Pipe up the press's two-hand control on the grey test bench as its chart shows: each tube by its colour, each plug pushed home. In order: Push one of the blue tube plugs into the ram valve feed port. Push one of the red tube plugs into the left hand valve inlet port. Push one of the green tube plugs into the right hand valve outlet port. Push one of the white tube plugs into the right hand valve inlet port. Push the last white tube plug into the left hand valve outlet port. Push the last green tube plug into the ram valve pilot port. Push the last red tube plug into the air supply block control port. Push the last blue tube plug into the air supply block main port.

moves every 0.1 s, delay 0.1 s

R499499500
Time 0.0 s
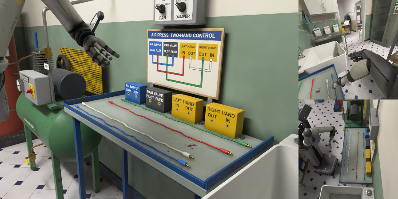C516 R473516439582557492490502401081t513490603i518589604m503590605r489590602e427463401

Rm500499500
Ri498500500m500484499r500491501
Ri496500500m500463488r500464495
R500500501i496500500m501454468r502447472
Rm502466464r502458456
Rm501485474r502483465
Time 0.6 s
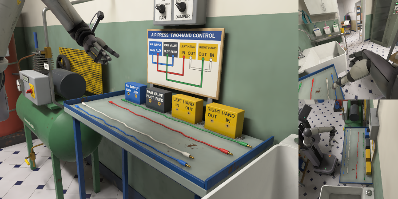C516 R473516439582557493490502401062t513490603i514588604m504540576r491536576e427463401

Rm501496489r501497483
Rm500499494r500499494
Rm500500496r500500495
B504499504
B515496516
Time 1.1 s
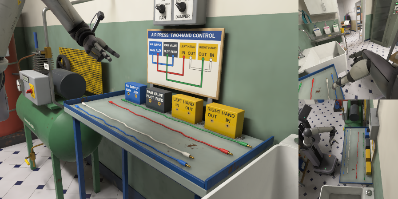C516 R473516440582556493490502401060t513489603i513588604m505537563r491534556e428463401

B530492531
B543489544
B552488552
B556488556
R498499501 B554488555
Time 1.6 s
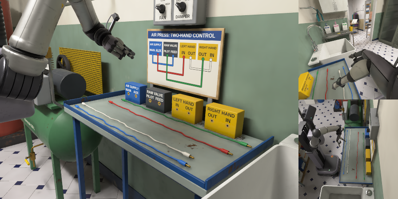C516 R492516470582557508509502400060t513489603i513588604m505537562r492534555e451463421

B548489550
B538491539
B524494525
hold
hold
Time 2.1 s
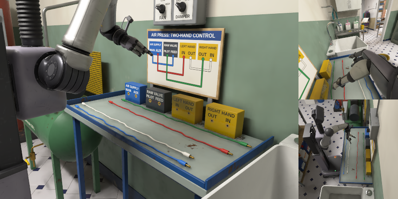C516 R500516489581557516519502402060t513489603i513588604m505537562r492534555e466462438

hold
hold
hold
hold
hold
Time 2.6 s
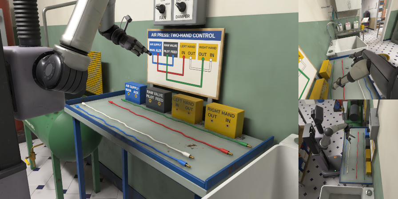C516 R499516488581557516518502402060t513489603i513588604m505537562r492534555e466463438

R499500498t500501500i499499500
R502507493499503502500t500505501i499495501
R506515486499505505500t500506501
R511524477498509509500t500513503i500492502m500500499
R514532469498511512500t500502500i500502499m501500500
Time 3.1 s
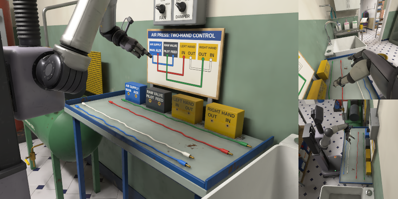C516 R500520484579560512514502401048t513497605i513579607m505537562r492534555e469463437

R517539463498514515500t500510501i500496501m500500499r500500499
R518543459499516516500t501520500i501484501m500500497r500500498
R519545457500517517500t500496499i500505498m500500501r500500501
R520546456500517517500r500500501
R520547455502517515500m500500502
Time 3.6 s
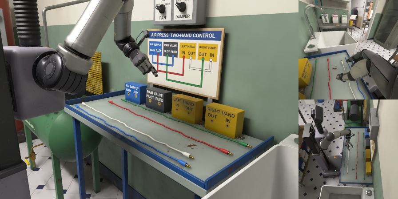C516 R508537468565576496493501400041t513502605i513575607m505536562r492534555e481468430

R520547455503517514500
R519547455504517511500
R519547455506516509500
R519547454507516505500
R519547454508517503500
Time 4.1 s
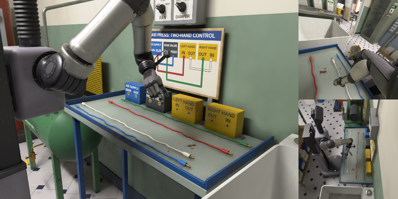C516 R516556450551585488470505405049t513496604i513579607m505536563r492534555e492477419

R519547454508517501500
R519546455508517500500
R519543457508516499500
R517539460507514498500
R514532466506512498500e507521472
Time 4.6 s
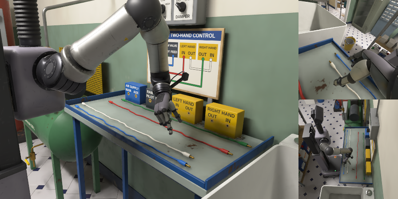C516 R525576430548587487448516416049t513496604i513579607m505536563r492534555e498486406

R511525473505509498500
R507516483503506499500
hold
hold
hold
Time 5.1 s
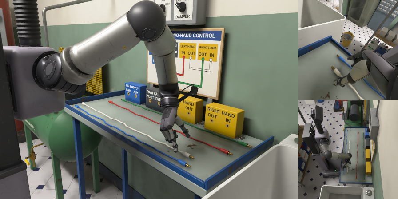C516 R527581425548587486443519420049t513496604i513579607m505536563r492534555e499491400

hold
hold
hold
hold
R498498501
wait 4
R499504500500502500500
R499508500500503500500
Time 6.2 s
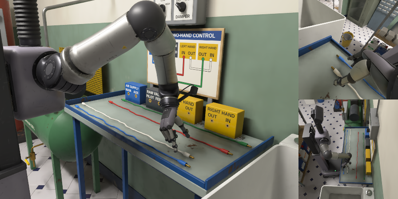C516 R527581425548587486443519420049t513496604i513579607m505536563r492534555e499491400

R498513500
R499515500501502500500
R499514501
R500512501
R504508505
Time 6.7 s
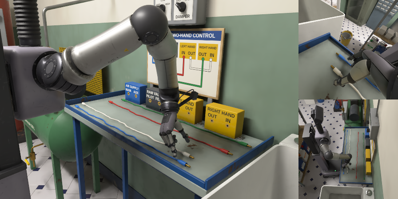C516 R527586425547587485440519422049t513496604i513579607m505536563r492534555e502494402

R509504509
R513501512
R515500514i500504498
R516500515i500505498
R516500515i500505497
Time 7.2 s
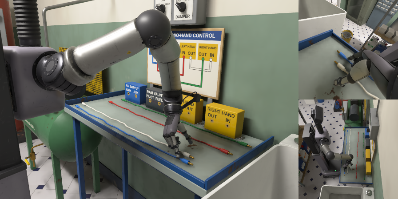C516 R531588428547587485440519422049t513496604i513579607m505536563r492534555e504496406

R517499515i500505497
R517499515i500503497
R517499515i500501499
R516499515i500499501
R516499515i500498502
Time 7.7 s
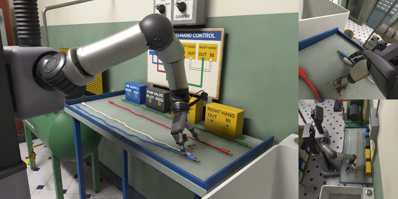C516 R538588434547587485440519422052t513496604i513585603m505536563r492534555e506497413

R516499515
R516499515i500497501
R516500515i500497501
R516500515
R515498514t500502499i500496499
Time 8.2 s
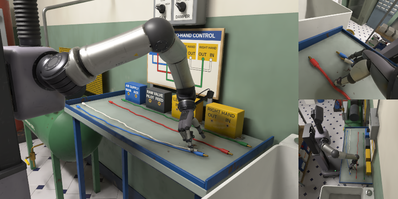C516 R544588440547587485440519422051t513496604i513583605m505536563r492534555e507500419

R510492509499500500500t500507496i500489490
R505487504499499500500t500512488i500488486
R498487496496498502500t500511487i500492488
R493491489493497504500t500509491i501492495
R491497485490496505500t500509496i501490499
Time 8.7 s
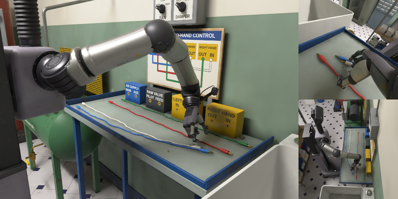C516 R547585442546587484441516421030t513510593i513568592m505536563r492534555e507499421

R490503484489496506500t501511499i501488500
R491505486490496505500t501511500i500495500
R492506488491497504500i501495500
Rt500501500i500499499
R496502496t500495499i501494498m500500499r500500499
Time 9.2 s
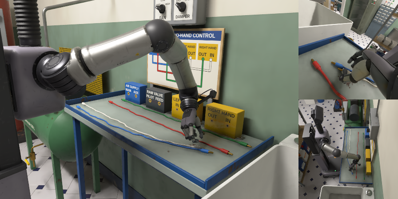C516 R544586436541587474444502417010t514523591i514556592m505536563r492534555e507500423

Rt500500499i500499500m500501500r500500501
Rt500499499m500501500r500500501
R499499500t500504499i500498499m500500499r500500499
Rt500501500i500499500m500499500r500500499
Rt500502500i500497499
R500500500500497500500i500500501m500500501r500500501
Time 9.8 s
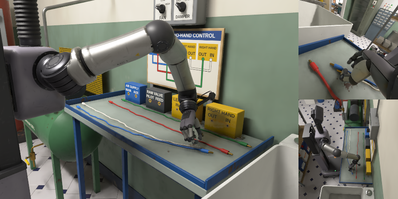C516 R544586435541587473445500417009t514523590i515553591m505536562r492534555e507500423

R500501499500495500500i500502501
R500502498500492500500
R500502498500490500500
R501503498500488500500
R501503498500487500500
